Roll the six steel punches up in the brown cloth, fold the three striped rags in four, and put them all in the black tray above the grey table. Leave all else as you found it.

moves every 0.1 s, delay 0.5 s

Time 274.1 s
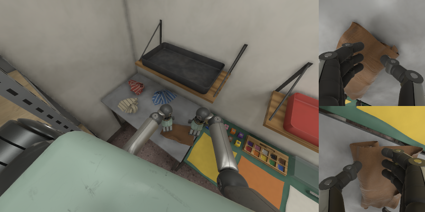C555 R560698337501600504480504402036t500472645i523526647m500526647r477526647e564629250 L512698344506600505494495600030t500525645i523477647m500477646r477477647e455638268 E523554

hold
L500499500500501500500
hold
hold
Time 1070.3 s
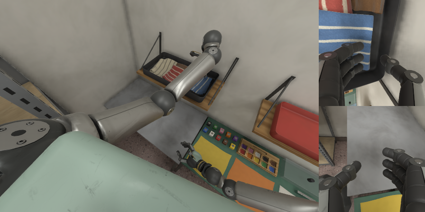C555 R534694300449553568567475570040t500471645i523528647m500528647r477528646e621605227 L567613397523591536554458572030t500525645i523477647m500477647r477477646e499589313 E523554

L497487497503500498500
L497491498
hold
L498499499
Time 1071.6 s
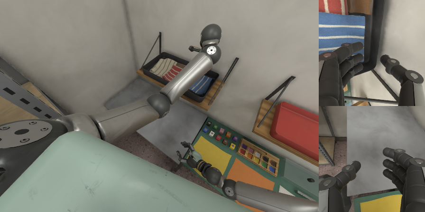C555 R534694300449553568567475570044t500468645i523530647m500530647r477530647e620605227 L562602392532584545550445567035t500527645i523474647m500474647r477474647e489600313 E523554

Rt500487500i500512500m500512500r500512500 L467498469503504495500t500513500i500488500m500488500r500488500
Rt500487500i500512500m500512500r500512500 L466503469502505497500t500513500i500488500m500488500r500488500
Rt500488500i500512500m500512500r500512500 L466506470502506497500t500514500i500488500m500488500r500488500
Rt500489500i500512500m500512500r500512500 L466507470502506497500t500513500i500488500m500488500r500488500
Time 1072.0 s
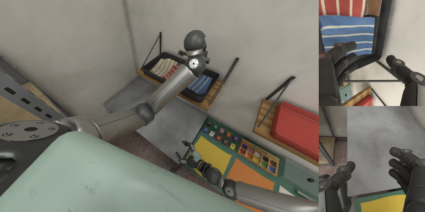C555 R534694300449553568567475570070t500456645i523543647m500543647r477544647e621605227 L549596379543575550544434561061t500540645i523461647m500461647r477461647e475613311 E523554

Rt500487499i500510499m500512499r500509500 L467508470502505498500t500511500i500488500m500488500r500488500
Rt500490500i500508500m500511499r500510500 L469510471503505498500t500510500i500489500m500489500r500490500
Ri500507500 L471515473502506499500t500513499i500489499r500488499
Ri500505500 L478524477501507504500t500510500m500493500r500493500
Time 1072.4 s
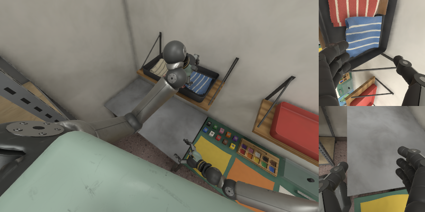C555 R534694300449553568567475570098t500442645i523558647m500558647r477558647e621605228 L536596365551570550543428555089t500554645i523447647m500447647r477447647e462623304 E523554

Rt500496500r500501500 L486532482500508508500t500506500i500496500m500495500r500495500
L490538485499508510500t500503500
L492540487499507511500
L493539487499507511500
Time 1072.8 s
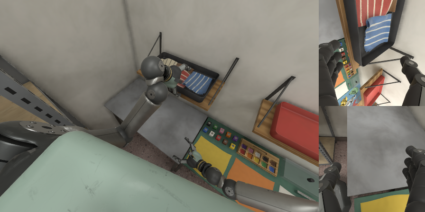C555 R534694300449553568567475570126t500429645i523571647m500572647r477572647e621605228 L522600353558565548545425548117t500567645i523432647m500432647r477433647e452632289 E523554

L493540487499508511500
L493539487499508511500
L493539486499508510500
L493539487499508510500
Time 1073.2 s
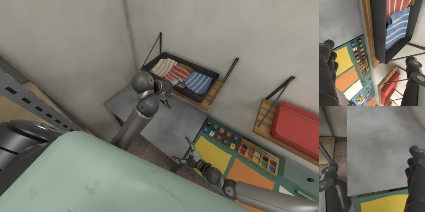C555 R534694300449553568567475570126t500424645i523574647m500574646r477574647e621605228 L516615345555572542559431542126t500575645i523426647m500426647r477426647e447636278 E523554

L493537488499507510500
L495522492500504506500
L498507497500501502500
hold
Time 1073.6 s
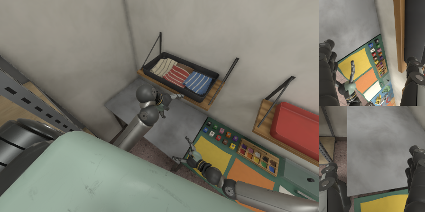C555 R534694300449553568567475570126t500424645i523574647m500574646r477574647e621605228 L513634340547581534574443535126t500576645i523426647m500426647r477426647e442638268 E523554

hold
hold
hold
hold
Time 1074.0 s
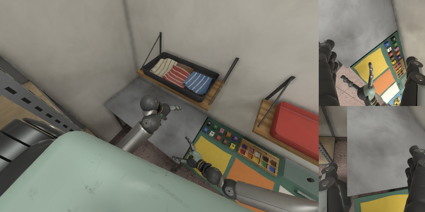C555 R534694300449553568567475570126t500424645i523574647m500574646r477574647e621605228 L511646335540587530583452529126t500576645i523426647m500426647r477426647e440639263 E523554

hold
L499499499
hold
hold
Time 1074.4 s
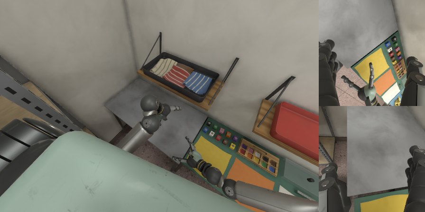C555 R534694300449553568567475570126t500424645i523574647m500574646r477574647e621605228 L511646336540587530583452529126t500576645i523426647m500426647r477426647e439639264 E523554

hold
hold
hold
hold
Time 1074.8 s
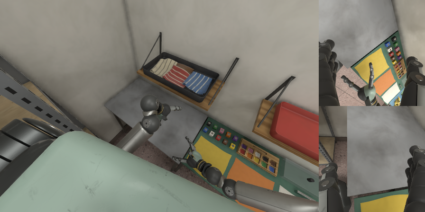C555 R534694300449553568567475570126t500424645i523574647m500574646r477574647e621605228 L511646336540587530583452529126t500576645i523426647m500426647r477426647e439639264 E523554

hold
hold
hold
hold
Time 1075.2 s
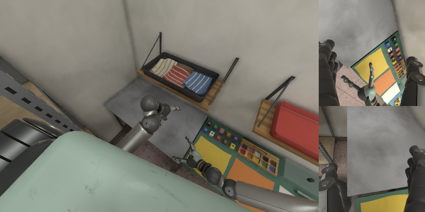C555 R534694300449553568567475570126t500424645i523574647m500574646r477574647e621605228 L511646336540587530583452529126t500576645i523426647m500426647r477426647e439638264 E523554

done
